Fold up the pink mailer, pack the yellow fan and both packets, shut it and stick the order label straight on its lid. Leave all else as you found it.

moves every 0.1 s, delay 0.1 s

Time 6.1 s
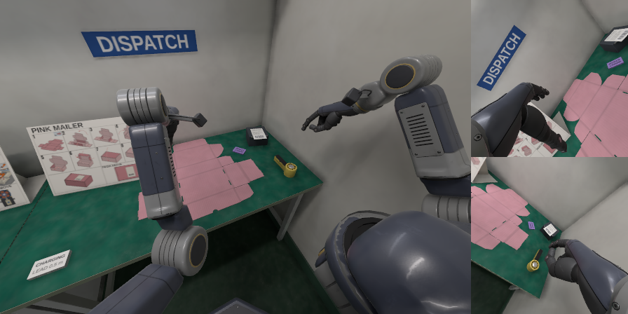C540 R568573357500600500460500592000t533578595i529610621m505540564r490538559l478537554e609574286 L442574363472592527497528404096t515512623i521394624m504394625r487393622l472396602e462596282

L471531518494511507500e445513502
L468539513493510505500e446512498
L466545508491510503500e449512493
L465549502490508500500e452511489
L464550497490506498500e455510486
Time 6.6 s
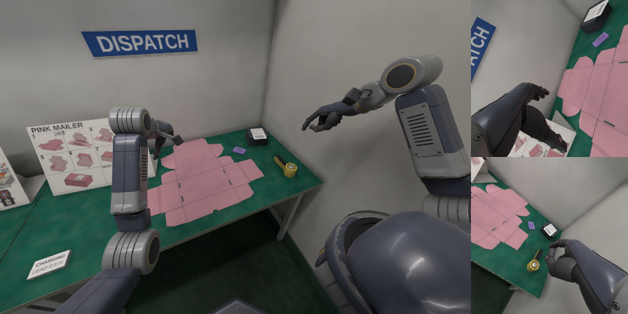C540 R568573357500600500460500592000t533578595i529610621m505540564r490538559l478537554e609574286 L425596370468593518478511403096t515512623i521394624m504394625r487393622l472396602e434603280

L464550492490505497500e459509484
L466548488490504495500e464508482
L469544485491503494500e469507482
L473539483492501494500e474506483
L477533484494500495500e479505485
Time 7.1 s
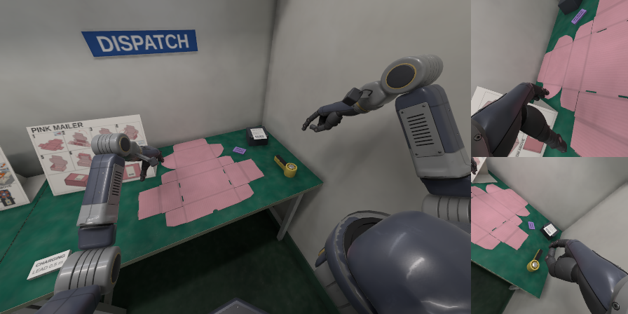C540 R568573357500600500460500592000t533578595i529610621m505540564r490538559l478537554e609574286 L408622363477597502472496404096t515512623i521394624m504394625r487393622l472396602e415607271

L481527486495500495500e484503487
L486521488496500496500e488502490
L490513491498500498500e492501494
L495506495499500499500
hold
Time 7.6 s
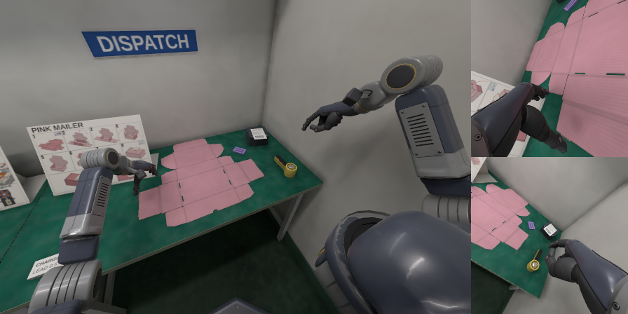C540 R568573357500600500460500592000t533578595i529610621m505540564r490538559l478537554e609574286 L402632358482598496471491405096t515512623i521394624m504394625r487393622l472396602e409609266

hold
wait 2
L499499498
L499498497
hold
hold
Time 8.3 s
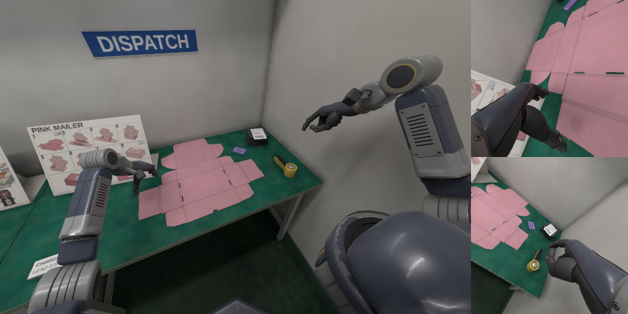C540 R568573357500600500460500592000t533578595i529610621m505540564r490538559l478537554e609574286 L402632358482598496471491405096t515512623i521394624m504394625r487393622l472396602e409609266

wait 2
R498498501501499500500
R496495507503498501500e496503509
R494492514506497502500e491509517
R492491521509496502500e487513522
R489490527510494503500e483515526
